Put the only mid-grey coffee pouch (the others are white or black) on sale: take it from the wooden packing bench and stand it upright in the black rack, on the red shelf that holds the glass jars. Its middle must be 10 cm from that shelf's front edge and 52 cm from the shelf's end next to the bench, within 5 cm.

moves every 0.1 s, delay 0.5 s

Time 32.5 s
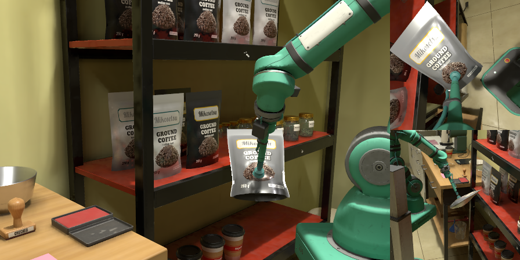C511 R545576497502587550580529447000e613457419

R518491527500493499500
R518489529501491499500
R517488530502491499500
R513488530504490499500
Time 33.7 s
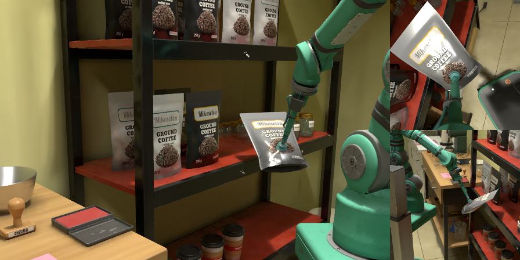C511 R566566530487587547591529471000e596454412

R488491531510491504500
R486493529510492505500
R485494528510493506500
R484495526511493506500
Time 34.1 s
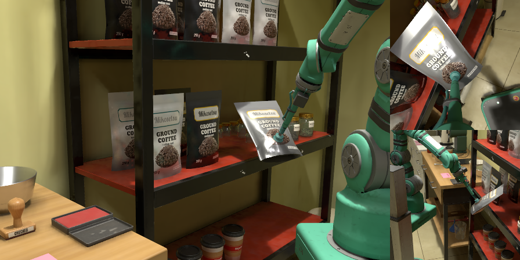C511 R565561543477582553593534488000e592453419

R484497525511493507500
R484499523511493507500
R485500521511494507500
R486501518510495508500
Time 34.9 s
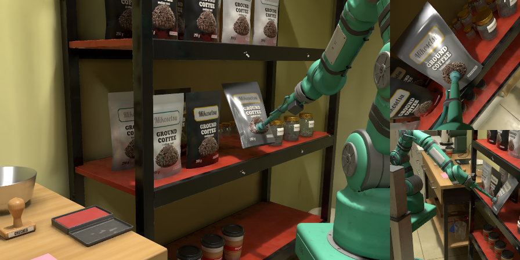C511 R554558568451557566585547522000e591462435

R492505510507497506500
R492505509506497506500
R493504508505497506500
R494505508505498505500
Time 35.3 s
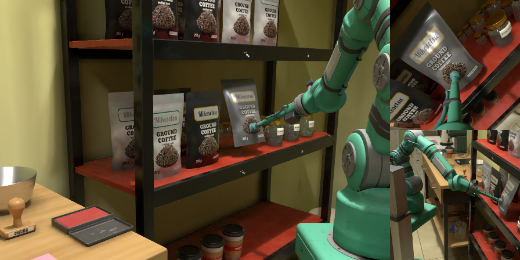C511 R549559575440540569577552536000e591471446

R494505507505498505500
R495506506504498504500
R496507506504498504500
R496509505503499503500
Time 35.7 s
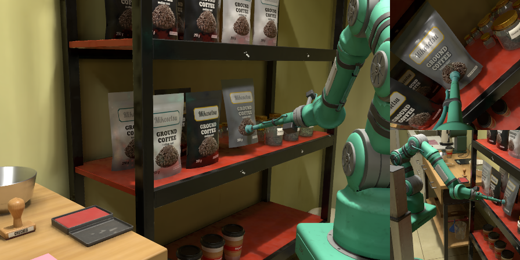C511 R547562579433528569570555545000e592478454

R497509504503499503500
R497509502
R498508502
R499507501
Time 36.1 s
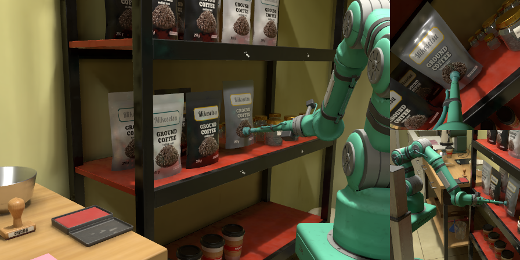C511 R545564582430519568565556551000e593484461

R499506501
R499505501
R499505501
hold
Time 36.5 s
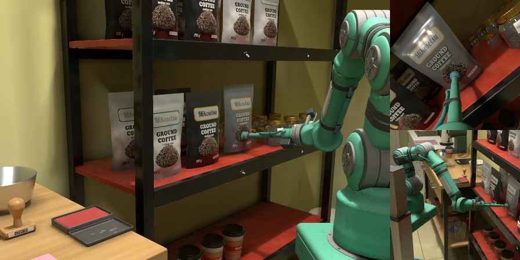C511 R544569583428515568563557553000e593488465

hold
hold
R499503501499500499530
hold
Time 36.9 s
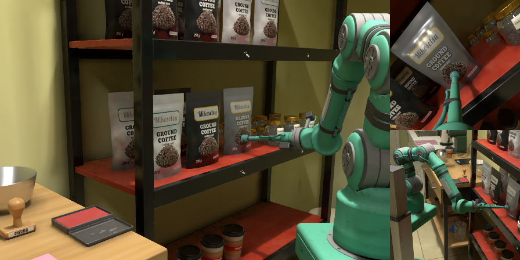C511 R544571583428515568563557554000e593489466

hold
hold
hold
hold
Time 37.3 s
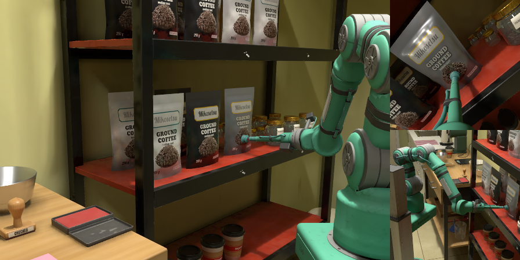C511 R544571583428514568562557554000e593489466

R500500499
R503499495499500499500
R508499491498500498500
R515497486497500497500
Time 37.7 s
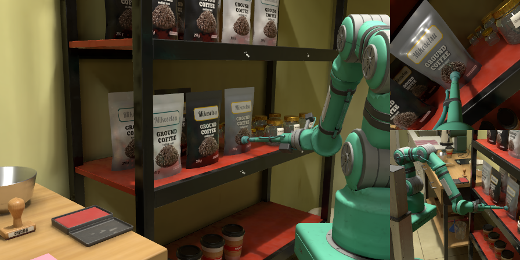C511 R544572583428515568563557553040e593489466

R520494481496500495500
R525491476494500493500e502483467
R527490474492500492500e500483463
R525490476492500492500
R520492480493499493500
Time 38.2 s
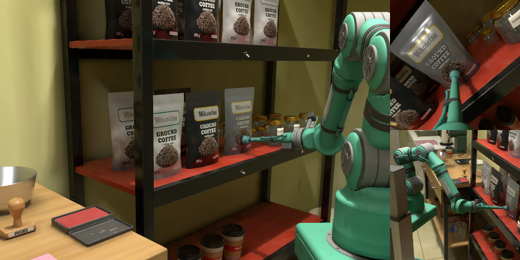C511 R546572581429517568564557552040e594488464

R514494486495499495500
R509495491497500496500
R504498495498500498500
hold
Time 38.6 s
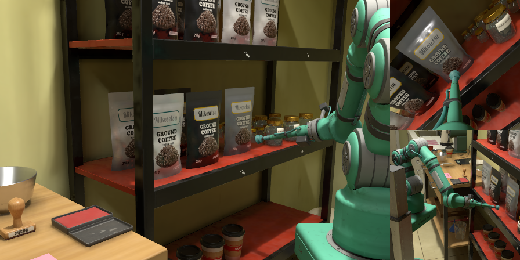C511 R557568571431529566569555547040e595481451

hold
hold
hold
hold
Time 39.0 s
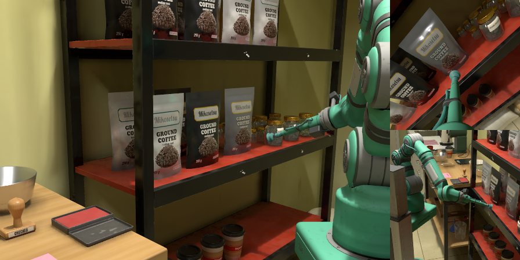C511 R564565564434540564574552543040e594475443

hold
hold
hold
hold
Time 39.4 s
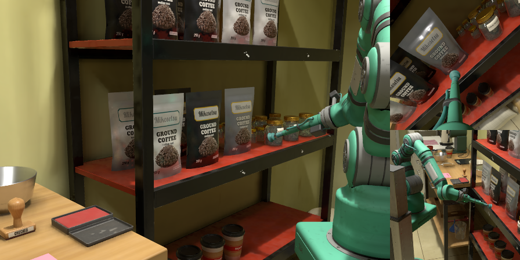C511 R564566564434541563573553543040e594475443

hold
hold
hold
hold
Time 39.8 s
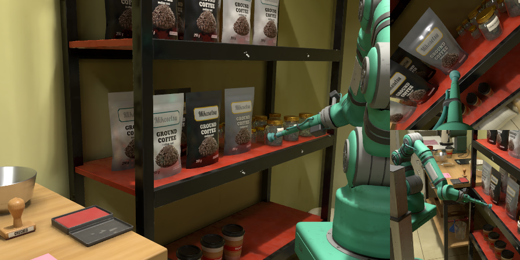C511 R564566564434541563573553543040e594475443

hold
hold
hold
hold
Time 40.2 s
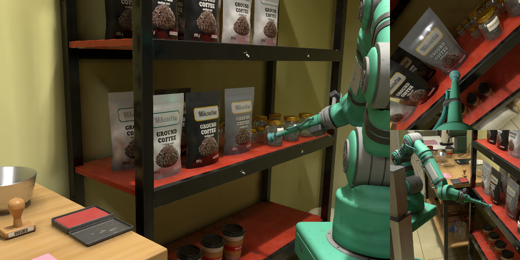C511 R564566564434541563573553543040e594475443

done
